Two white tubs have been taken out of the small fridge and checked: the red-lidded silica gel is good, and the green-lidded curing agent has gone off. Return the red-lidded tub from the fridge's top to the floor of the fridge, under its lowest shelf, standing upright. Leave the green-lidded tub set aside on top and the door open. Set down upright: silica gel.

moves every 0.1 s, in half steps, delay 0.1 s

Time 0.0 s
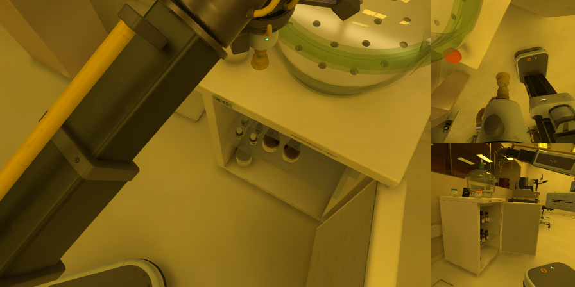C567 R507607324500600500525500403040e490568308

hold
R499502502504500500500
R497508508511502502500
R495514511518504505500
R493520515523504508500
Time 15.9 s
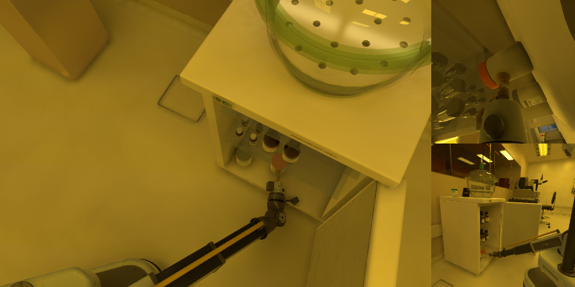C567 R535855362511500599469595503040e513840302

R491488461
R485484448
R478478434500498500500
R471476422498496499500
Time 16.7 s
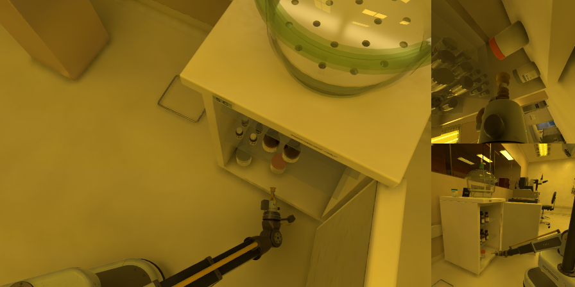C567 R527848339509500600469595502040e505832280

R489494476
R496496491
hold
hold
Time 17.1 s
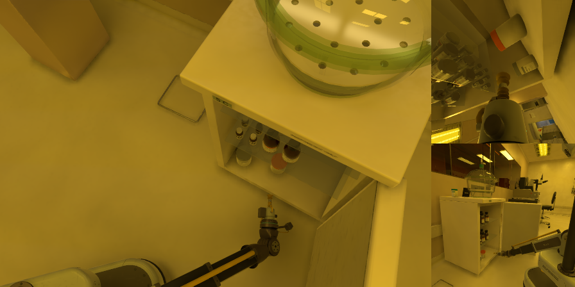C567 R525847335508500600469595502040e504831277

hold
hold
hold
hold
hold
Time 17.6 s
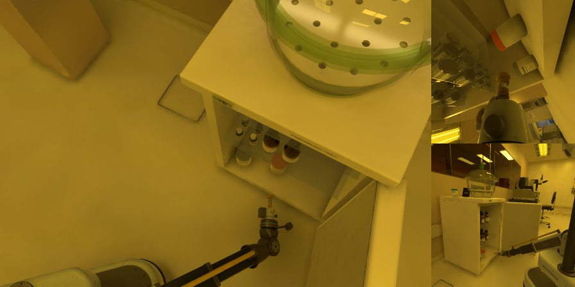C567 R525847335508500600469595502040e504831277

hold
hold
hold
hold
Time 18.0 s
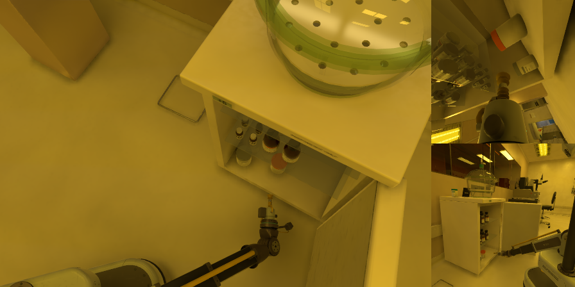C567 R525847335508500600469595502040e504831277

hold
hold
hold
hold
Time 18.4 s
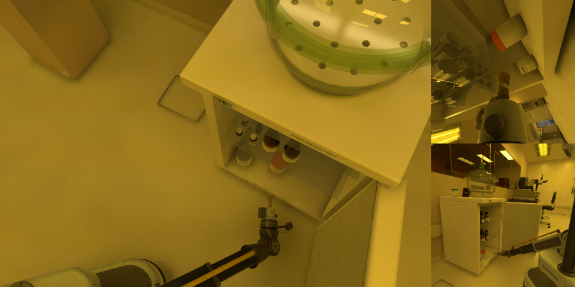C567 R525847335508500600469595502040e504831277

done
